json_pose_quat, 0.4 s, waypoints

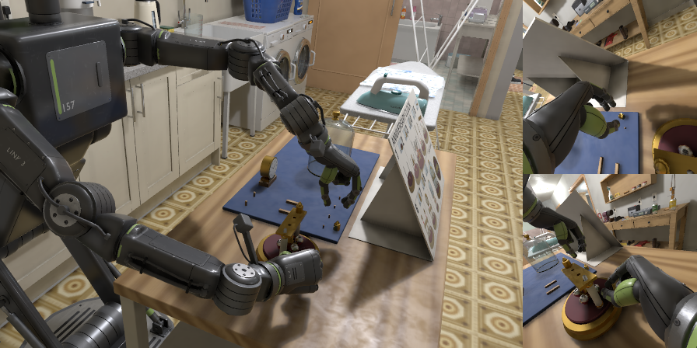R 636 -12 44, -25 80 -54, 89 42 21, 0, tips 18 38 124, 16 57 126, 6 44 75, -10 40 66, -21 39 59. L 660 154 97, 0 0 -100, -86 -50 0, 26, tips 15 -26 124, 24 -67 126, 6 -67 125, -10 -40 66, -22 -39 60. Base. Camera 814 -677 596, -34 81 -47, 91 41 6
{"right": {"position": [0.636, -0.012, 0.044], "rotation": [0.347, -0.428, -0.766, -0.331], "gripper": 0.000, "thumb": [0.018, 0.038, 0.124], "index": [0.016, 0.057, 0.126], "middle": [0.006, 0.044, 0.075], "ring": [-0.010, 0.040, 0.066], "little": [-0.021, 0.039, 0.059]}, "left": {"position": [0.660, 0.154, 0.097], "rotation": [0.001, 0.867, -0.498, 0.001], "gripper": 0.026, "thumb": [0.015, -0.026, 0.124], "index": [0.024, -0.067, 0.126], "middle": [0.006, -0.067, 0.125], "ring": [-0.010, -0.040, 0.066], "little": [-0.022, -0.039, 0.060]}, "base": [0.000, 0.000, 0.000]}

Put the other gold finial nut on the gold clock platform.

{"right": {"position": [0.634, -0.012, 0.031], "rotation": [0.343, -0.431, -0.769, -0.325], "gripper": 0.005, "thumb": [-0.002, 0.031, 0.123], "ring": [-0.010, 0.041, 0.066]}, "left": {"position": [0.667, 0.163, 0.075], "rotation": [0.003, 0.931, -0.366, -0.002], "little": [-0.021, -0.039, 0.060]}}
